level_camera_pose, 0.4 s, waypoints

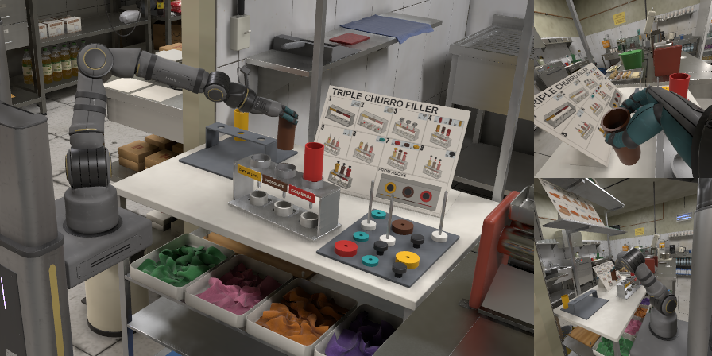R 78 654 1865, 55 55 63, 75 1 -66, 41, tips 12 11 104, 18 65 105, 3 65 105. Base. Camera 890, 1 41 91, 100 -3 0
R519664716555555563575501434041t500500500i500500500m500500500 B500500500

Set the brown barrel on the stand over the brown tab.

R518657688570556543552500415026t502521496i500487497m500492498
